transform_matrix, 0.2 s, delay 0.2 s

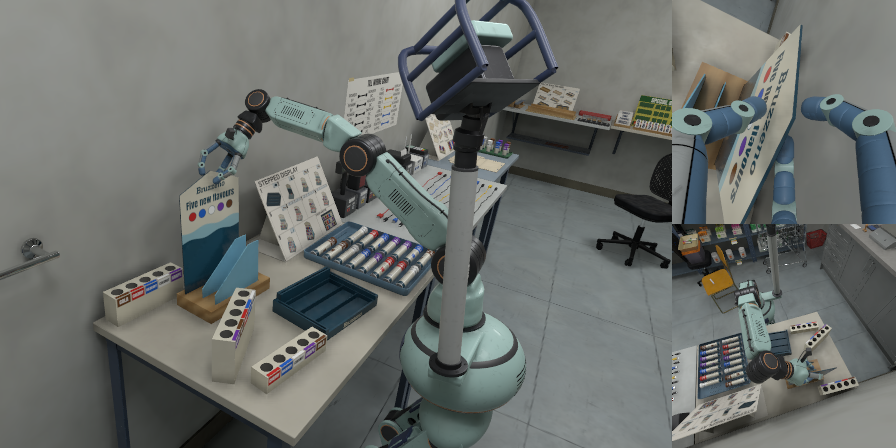R 663 182 370, 15 67 -73, 99 -15 6, 33, tips 0 -25 147, 21 13 147, -21 13 147. Base. Camera -245 1163 853, 41 -81 -41, -86 -49 11
matrix: 0.070 0.987 0.146 0.663 0.729 -0.150 0.668 0.182 0.681 0.059 -0.730 0.370; gripper: 0.033; thumb: 0.000 -0.025 0.147; index: 0.021 0.013 0.147; middle: -0.021 0.013 0.147
base: 0.000 0.000 0.000

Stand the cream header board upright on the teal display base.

matrix: 0.070 0.987 0.146 0.662 0.729 -0.150 0.667 0.182 0.681 0.059 -0.730 0.369; gripper: 0.024; thumb: 0.000 -0.020 0.147; index: 0.017 0.010 0.147; middle: -0.017 0.010 0.147
